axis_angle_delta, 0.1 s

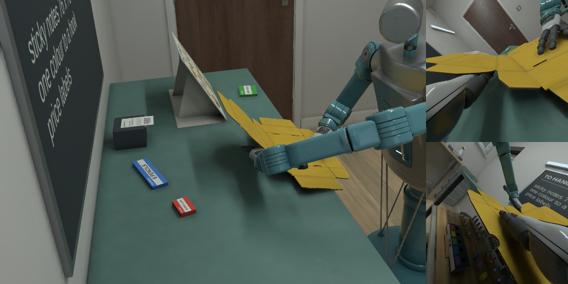R 448 12 765, 37 29 -88, 63 62 47, 32, tips 53 105 75, 28 145 94, 6 158 96. L 667 134 831, 6 -34 -94, -15 93 -35, 29, tips 53 -105 75, 26 -144 97, 4 -153 102. Base. Camera 940 1329 1582, -11 -88 -46, -99 15 -6

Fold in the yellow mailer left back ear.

right position: 0.0 -0.1 -1.3; rotation: -0.74 0.67 0.03 4.0; gripper: 1.7; thumb: 0.3 -0.1 -0.1; index: 0.0 -1.1 1.2; middle: 0.1 -1.1 1.3
left position: -2.8 -0.5 -0.1; rotation: 0.05 0.01 -1.00 6.0; gripper: 3.0; thumb: 0.2 0.1 -0.1; index: 0.0 0.1 0.0; middle: 0.0 0.0 0.0
base: 0.0 0.0 0.0
